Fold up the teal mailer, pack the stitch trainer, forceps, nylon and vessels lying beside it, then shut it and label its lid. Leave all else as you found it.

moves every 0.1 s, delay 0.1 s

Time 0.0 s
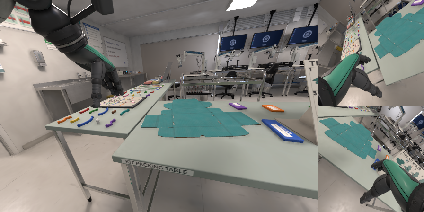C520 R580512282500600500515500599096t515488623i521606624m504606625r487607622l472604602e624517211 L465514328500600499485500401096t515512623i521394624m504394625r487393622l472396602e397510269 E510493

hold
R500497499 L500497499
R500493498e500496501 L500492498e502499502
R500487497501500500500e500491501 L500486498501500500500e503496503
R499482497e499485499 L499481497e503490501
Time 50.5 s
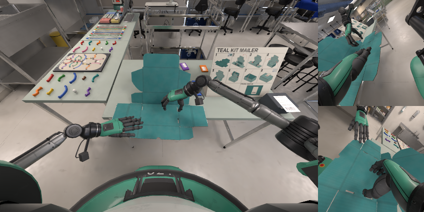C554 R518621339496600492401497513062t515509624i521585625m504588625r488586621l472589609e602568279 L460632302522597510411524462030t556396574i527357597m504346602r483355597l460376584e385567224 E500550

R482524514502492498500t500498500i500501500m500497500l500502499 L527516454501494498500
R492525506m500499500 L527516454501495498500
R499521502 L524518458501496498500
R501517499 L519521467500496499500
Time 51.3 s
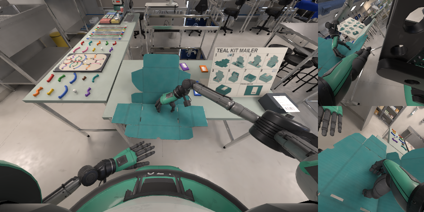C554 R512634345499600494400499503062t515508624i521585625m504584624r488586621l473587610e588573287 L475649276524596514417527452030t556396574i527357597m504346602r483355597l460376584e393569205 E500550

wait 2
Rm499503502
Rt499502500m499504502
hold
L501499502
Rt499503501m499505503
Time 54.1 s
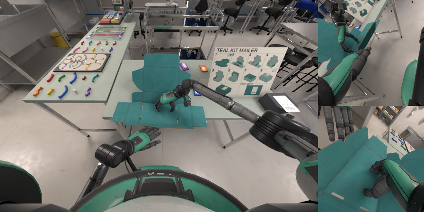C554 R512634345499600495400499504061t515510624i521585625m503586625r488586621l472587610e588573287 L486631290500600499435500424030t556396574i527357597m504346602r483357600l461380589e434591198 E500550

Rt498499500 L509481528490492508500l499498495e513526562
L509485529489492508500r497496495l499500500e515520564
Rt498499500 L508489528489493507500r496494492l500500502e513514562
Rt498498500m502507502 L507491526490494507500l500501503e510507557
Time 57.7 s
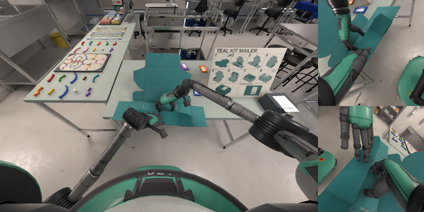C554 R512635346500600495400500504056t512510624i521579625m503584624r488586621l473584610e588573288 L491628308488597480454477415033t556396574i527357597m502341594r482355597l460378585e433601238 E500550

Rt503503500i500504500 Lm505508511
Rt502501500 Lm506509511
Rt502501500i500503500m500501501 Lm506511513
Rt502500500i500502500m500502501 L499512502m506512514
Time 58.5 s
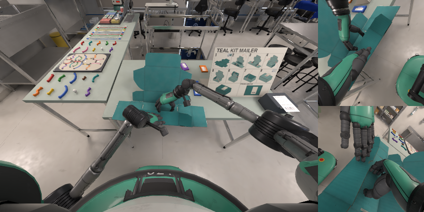C554 R511634345499600494400500503058t514510624i521584625m504582624r488586621l473586610e588573287 L491625307486596476454472416029t556396574i527357597m509348603r482355597l460378585e433601240 E500550

L494496487500505498500m501509508
Rt501499500 L491505479506507495500m497497498r500500501
L488511474510508494500m496491492
Ri500501500 L484513473510509493500m495491492
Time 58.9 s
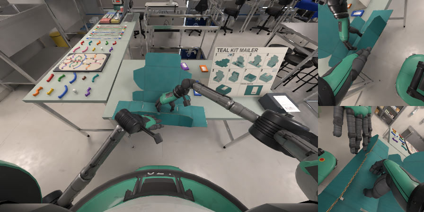C554 R511634345500600494400500503058t514510624i521584625m504582624r488586621l473586610e588572287 L488624301488598481447478418025t556396574i527357597m508355611r482355597l460378585e428600236 E500550

L473515476508512492500m497494493r500502502
L463515479506514491500r500500499
L462513483504512493500r500500499
L468511487503509495500
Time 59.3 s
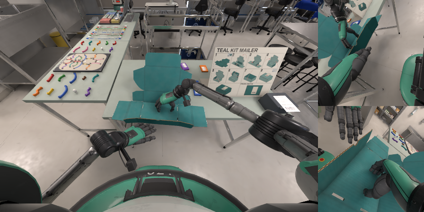C554 R511634345500600494400500503059t514510624i521585625m504582624r488586621l473586610e588572287 L477630291498600494432494427029t556396574i527357597m504347602r482356599l460378585e406588218 E500550

L482506493
L493503498500502499500
hold
hold
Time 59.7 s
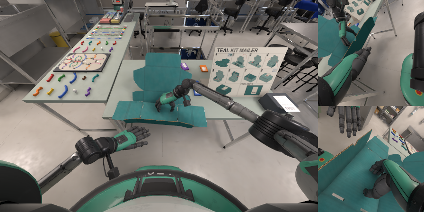C554 R511634345500600494400500503059t514510624i521585625m504582624r488586621l473586610e588572287 L470632289501600497427498431030t556396574i527357597m504347602r482356598l460378585e394576214 E500550

hold
hold
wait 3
L511499504501498500500
L522496508501496501500
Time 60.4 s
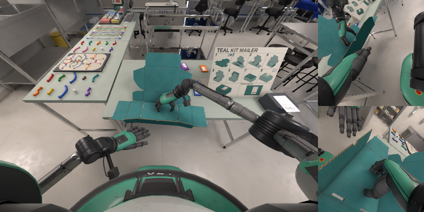C554 R511634345500600494400500503059t514510624i521585625m504582624r488586621l473586610e588572287 L471632289501600496427498431030t556396574i527357597m504347602r482356598l460378585e394576214 E500550

L527494511501496502500
L526492514500495502500
L523490518498494504500
L519487522495493506500
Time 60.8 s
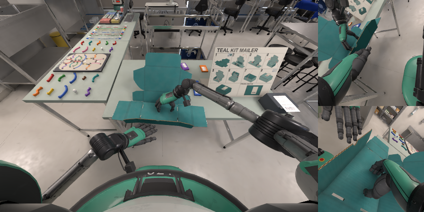C554 R511634345500600494400500503059t514510624i521585625m504582624r488586621l473586610e588572287 L481629293499600497433497426030t556396574i527357597m504347602r482356598l460378585e405586216 E500550

L515486524492493507500
L512486525490493507500
L509488524490493507500r500499499
L508490523491494507500
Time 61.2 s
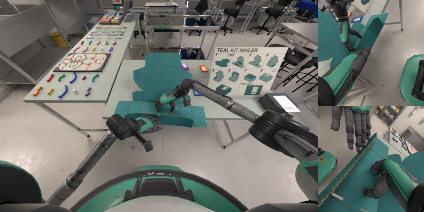C554 R511634345500600494400500503059t514510624i521585625m504582624r488586621l473586610e588572287 L486624302489598485441482421030t556396574i527357597m504347602r483357600l460378585e420597231 E500550

L507493521491494507500r499498498
L507494518492495506500m499499500r499498498
L504497512495497503500m498499499
Lm498497497
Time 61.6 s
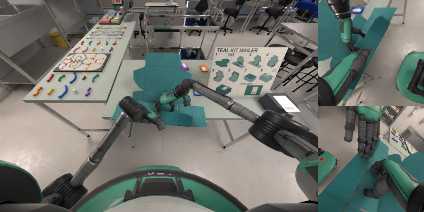C554 R511634345500600494400500503059t514510624i521585625m504582624r488586621l473586610e588572287 L489620309482595473449467420029t556396574i527357597m506349604r483355597l460378585e431600246 E500550

Lm497497496
hold
L500501502
L500505503m497498497
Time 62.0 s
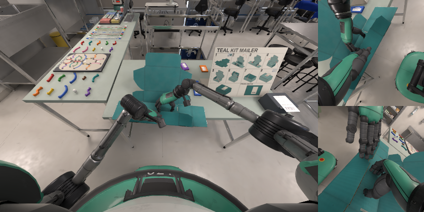C554 R511634345500600494400500503059t514510624i521585625m504582624r488586621l473586610e588572287 L489620309482594472449467420029t556396574i527357597m505347603r482355597l460378585e433600248 E500550

L500509503
L500511502m497498497
L500513501
L500515501
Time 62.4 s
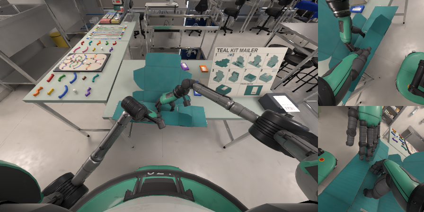C554 R512634345500600494400500503059t514510624i521585625m504582624r488586621l473586610e588573287 L489623310483595473449468420030t556396574i527357597m504346600r482355597l460378585e432600247 E500550

L500516501m499499500
L500513502
Lm501501502
L500509504m501503504
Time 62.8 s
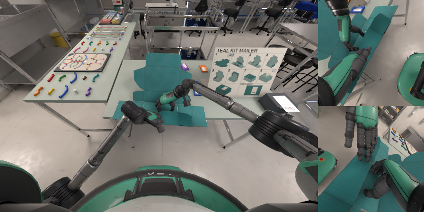C554 R512634346500600495400500504059t513510624i521585625m503582624r488586621l473586610e588573288 L489626310485596477449472419031t556396574i527357597m502343598r482355597l460378585e431600245 E500550

Lm502503504
L500509503
L500510503m502504504
L500512503m502505505
L500513503m502504504
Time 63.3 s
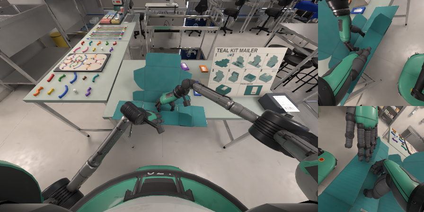C554 R512634346500600495400500504059t513510624i521585625m503582624r488586621l473586610e588573288 L489626310485596478449474418031t556396574i527357597m503344599r482355597l460378585e430600244 E500550

Lm502504504
L500514503
hold
L500514502
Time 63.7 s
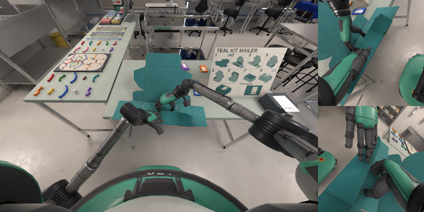C554 R512634346500600495400500504059t513510624i521585625m503582624r488586621l473586610e588573288 L490626310486597480449476418031t556396574i527357597m503344599r482355597l460378585e429600243 E500550

L500514503m503504504
L500514503m503504505
L500515503
Lm503505506
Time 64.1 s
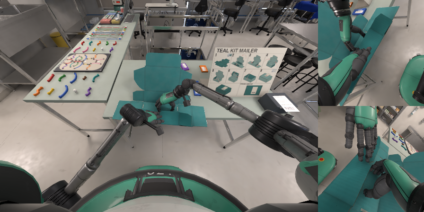C554 R512634346500600495400500504059t513510624i521585625m503582624r488586621l473586610e588573288 L490627311487597481449477417031t556396574i527357597m503344598r482355597l460378585e429600243 E500550

hold
L500514503m504506508
L500515502m504507509
Lm504508510
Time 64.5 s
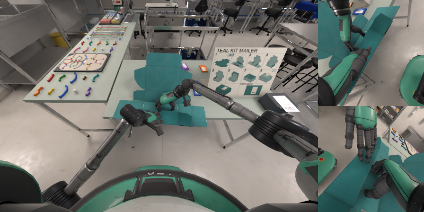C554 R512634346500600495400500504060t512509624i521585625m503582624r488586621l473586610e588573288 L490627311487597481449477417032t556396574i527357597m503343597r482355597l460378585e429600242 E500550

Lm504510511
Lm504511512
Lm505511513
L500512503m505511513
L500504502487501506500m505512513
L499496501m505513514
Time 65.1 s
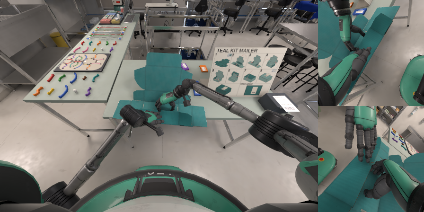C554 R512634346500600495400500504060t512509624i521585625m503582624r488586621l473586610e588573288 L490627311487597482449477417032t556396574i527357597m504343597r482355597l460378585e429600242 E500550

L498491499489501505500m504513514
L496490494494502502500m501512512
L493497486500504499500m500509508
L490506478506507495500m497499499
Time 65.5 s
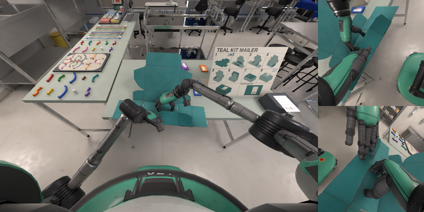C554 R511634345500600494400500503060t513509624i521585625m504582624r488586621l473586610e588572287 L488623308484596476449471419025t556396574i527357597m509355611r483355597l460378585e430600244 E500550

L487511475509508493500m496490491
L482512475509509492500m496489489
L473513477508510493500m498494493
L464513480506510495500m499497496
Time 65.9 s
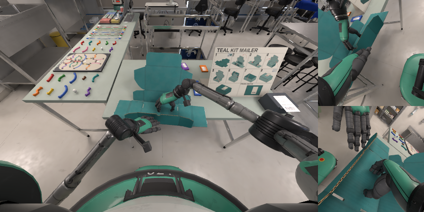C554 R512634345500600494400500503060t513509624i521585625m504582624r488586621l473586610e588572287 L483626299491599489438485423029t556396574i527357597m505349605r483355597l460378585e416596228 E500550

L464511484503509497500m499497496
L470509488502507498500
L482505493501504499500m500497496
L493502498
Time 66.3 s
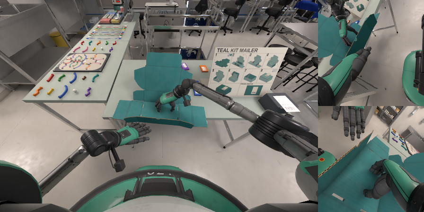C554 R512634345500600494400500503060t513509624i521585625m504582624r488586621l473586610e588572287 L470630293496600496428494431028t556396574i527357597m504350606r482355597l460378585e398580216 E500550

hold
L500501501499500500500
hold
hold
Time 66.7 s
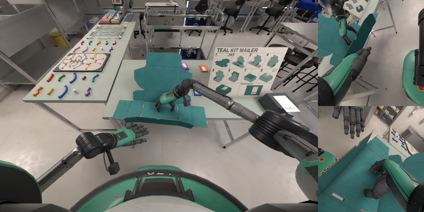C554 R511634345500600494400500503060t513509624i521585625m504582624r488586621l473586610e588572287 L468631292496600497427495432028t556396574i527357597m504350606r482355597l460378585e396578216 E500550

L484505503500504500500
L468507505500508500500
L457504508499510502500e469464512
L457499511496510505500
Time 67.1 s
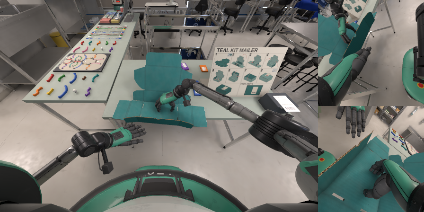C554 R511634345500600494400500503060t513509624i521585625m504582624r488586621l473586610e588572287 L462632292496600497424495436028t556396574i527357597m504350606r482355597l460378585e390572217 E500550

L462492513493509510500
L467486514492508513500
L472484516492507513500
L475487519492507511500
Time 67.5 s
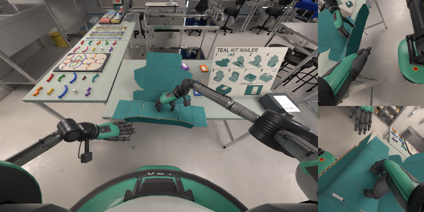C554 R511634345500600494400500503060t513509624i521585625m504582624r488586621l473586610e588572287 L446629297483598491417481447028t556396574i527357597m504350606r482355597l460378585e381561227 E500550

L481491524495506507500
L487495528497506504500
L492497531498507502500
L495498533499508502500
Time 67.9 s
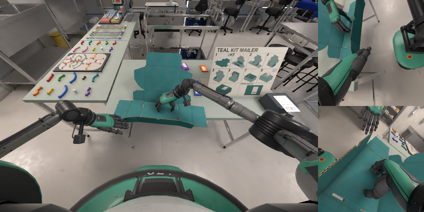C554 R512634345500600494400500503060t513509624i521585625m504582624r488586621l473586610e588572287 L437625305471595486416468457028t556396574i527357597m504350606r483355597l460378585e381562237 E500550

L499497533499509503500
L504497532499510503500
L509496532499512504500
L512496531499513504500r498500500
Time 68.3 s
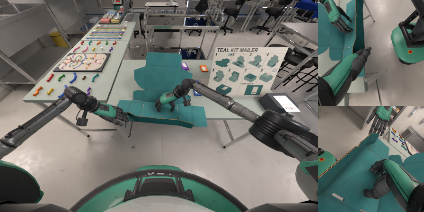C554 R512634345500600494400500503060t513509624i521585625m504582624r488586621l473586610e588572287 L436624318466593488412464469028t556396574i527357597m504350606r483355598l460378585e387570249 E500550

L517496528499515504500
L521497525498515504500r498499499
L525497521496516505500
L528497517493516506500
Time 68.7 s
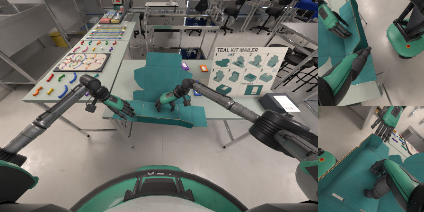C554 R512634345500600494400500503060t513509624i521585625m504582624r488586621l473586610e588572287 L442622330459591493410458489028t556396574i527357597m504350606r482356599l460378585e397575264 E500550

L529496511492515506500m500497496
L530495505491514506500i500499499r501500500
L528495499492513506500i500499498m500496495
L524496496495511505500i501497496
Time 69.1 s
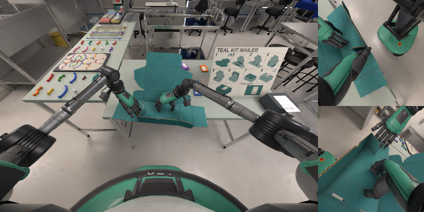C554 R512634345500600494400500503060t513509624i521585625m504582624r488586621l473586610e588572287 L453620335450586494414451513026t556396574i526361602m504350606r481355597l460378585e409576278 E500550

L514498496497506503500i501498497e508496509
Li502496495
L500500500500500500500i502496495
Li502497496
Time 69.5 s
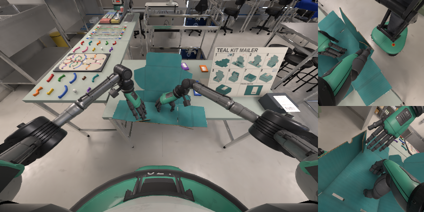C554 R511634345500600494400500503060t513509624i521585625m504582624r488586621l473586610e588572287 L459619334444583495419447524028t556396574i526358598m504349605r482355597l460378585e414575283 E500550

L500500501
Li502499499
Li502498498
Li502499499
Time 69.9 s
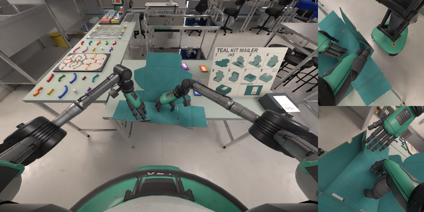C554 R511634345500600494400500503060t513509624i521585625m504582624r488586621l473586610e588572287 L459619334445583495419447524029t556396574i527355595m504349605r482355597l460378585e413575283 E500550

hold
Li501501501
hold
L499501501
L490503503502496498500i501501501e489497495
L481505504504491495500i501501502e479496487
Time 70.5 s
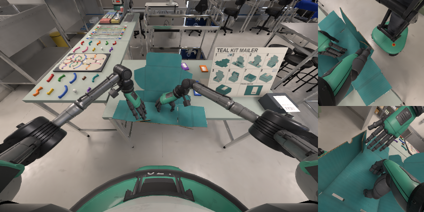C554 R511634345500600494400500503060t513509624i521585625m504582624r488586621l473586610e588572287 L459619334445583495418447524029t556396574i527355595m504349605r482355597l460378585e413575283 E500550

L473506502507487493500
L470505500509486493500i500501502
L465501503509487495500
L463497510508489498500i499500500
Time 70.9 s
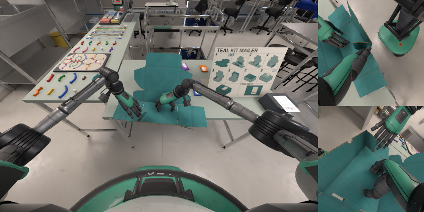C554 R512634345500600494400500503060t513509624i521585625m504582624r488586621l473586610e588572287 L449621334453588494412453505029t556396574i528356596m504349605r482355597l460378585e403574275 E500550

L466494518505494501500i499499499
L473493522
L485494517500500502500i500500499
L495498508i500500499
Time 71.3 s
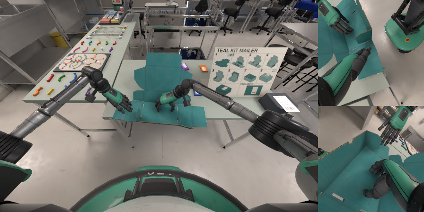C554 R512634345500600494400500503060t513509624i521585625m504582624r488586621l473586610e588573287 L436619340454589497411454493029t556396574i527355596m504349605r482355597l460378585e397571271 E500550

Li500500499
Li500500501
L499500503500501500500
L493500516500503501500
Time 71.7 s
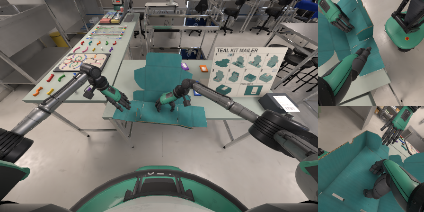C554 R511634345500600494400500503060t513509624i521585625m504582624r488586621l473586610e588572287 L434619342453588497412453493029t556396574i527355595m504349605r482355597l460378585e398570272 E500550

L487501531500505502500i500500499
L485503543499507502500
L486504549499508502500
L492505550500509502500i500499498
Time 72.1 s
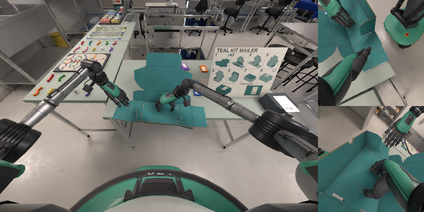C554 R512634345500600494400500503060t513509624i521585625m504582624r488586621l473586610e588572287 L430619353451587499413451498028t556396574i527357598m504349605r482355597l460378585e403569280 E500550

L499507548502509502500
L505508544506508502500
L510508539509506502500
L518507529510504502500
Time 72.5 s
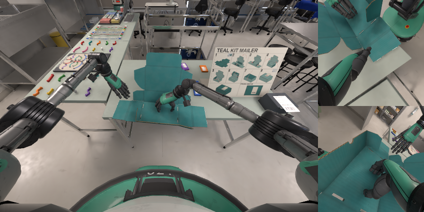C554 R511634345500600494400500503060t513509624i521585625m504582624r488586621l473586610e588572287 L428622372450586507414449507027t556396574i526359600m504349605r482355597l460378585e417563294 E500550

L525506519509503502500
L526503506503502500500
L521501494497501499500
L507498486492499498500
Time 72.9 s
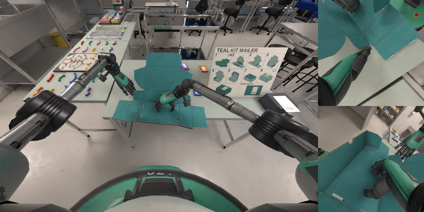C554 R511634345500600494400500503060t513509624i521585625m504582624r488586621l473586610e588572287 L437624380449584517415447506027t556396574i526359600m504349605r482355597l460378585e424563297 E500550

L498498480490497498500i501496495
L494496475493494498500
L495496471497492499500i501496495
L499497469499491500500i501496494
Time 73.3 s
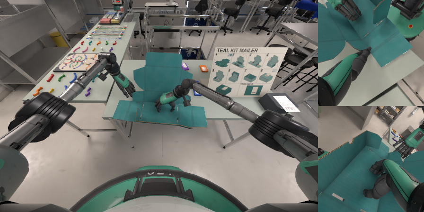C554 R511634345500600494400500503060t513509624i521585625m504582624r488586621l473586610e588572287 L438623372450586506414450508027t556396574i526360601m504349605r482355597l460378585e421564295 E500550

L503498469499490500500i501496494
L508498470499489500500i502497494
L512498471499488500500i502496493
L516498473499488500500i502496493
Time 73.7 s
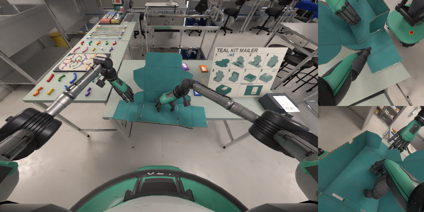C554 R512634345500600494400500503060t513509624i521585625m504582624r488586621l473586610e588572287 L438621359450587499414450496028t556396574i526358600m504349605r482355597l460378585e411570286 E500550

L519499475499488500500i502496493
L522501479499488500500i502496492e496506491
L525502481499487500500i501496491
L528503485500486500500i501496492
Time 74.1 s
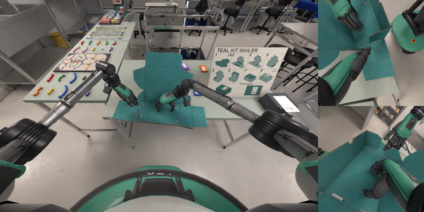C554 R511634345500600494400500503060t513509624i521585625m504582624r488586621l473586610e588572287 L446621348451586490416450481029t556396574i528356596m504349605r482355597l460378585e408574280 E500550

L530503489500485499500i500499495
L530504494500485500500i500498497
L529504498499485500500i499499499
L527504502499486500500i499499500
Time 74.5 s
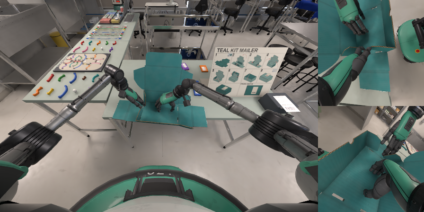C554 R512634345500600494400500503060t513509624i521585625m504582624r488586621l473586610e588572287 L458622342454587480421450464030t556396574i528354590m504349605r482355597l460378585e411577279 E500550

L522503505500488500500i499500502
L514502505501493500500i499503506m500497496
Li500503506
Li500504506m500496494
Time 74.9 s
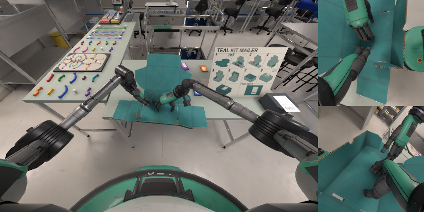C554 R511634345500600494400500503060t513509624i521585625m504582624r488586621l473586610e588572287 L467623342458586472429449451030t556396574i527353591m504350607r482355597l460378585e418579282 E500550

Li500502503m500495493
Lm500495493
L500500501m500495492
Lm500494492
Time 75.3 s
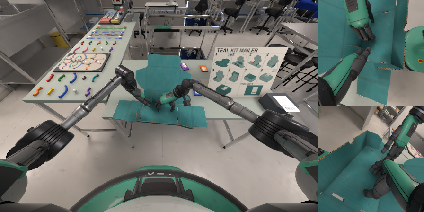C554 R511634345500600494400500503060t513509624i521585625m504582624r488586621l473586610e588572287 L467623343458586472429450451028t556396574i527357597m505350607r482355597l460378585e418579282 E500550

Lm500494491
Lm500494490
Lm499494489
Lm499494489
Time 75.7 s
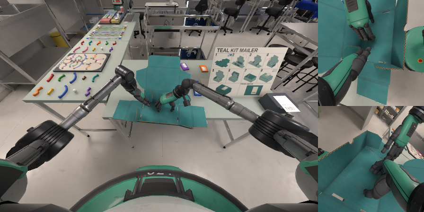C554 R511634345500600494400500503060t513509624i521585625m504582624r488586621l473586610e588572287 L467623343458586472429450451029t556396574i527357597m505347603r482355597l460378585e418579282 E500550

L499500501m499494489
L492499500500505499500m499496495
L482498498499510500500m499499499
L474498499499513500500m500501502
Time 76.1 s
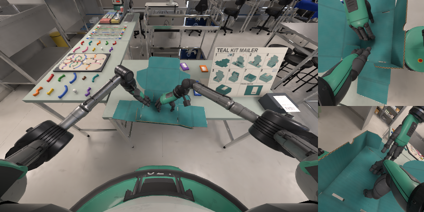C554 R511634345500600494400500503060t513509624i521585625m504582624r488586621l473586610e588572287 L466622343458587474427450453032t556396574i527357597m504342592r482355597l460378585e417579281 E500550

L471498502500515500500m500502503
L469497506500516500500m500501503
L467496508500517500500m500503506
L464496505500517499500m500503506
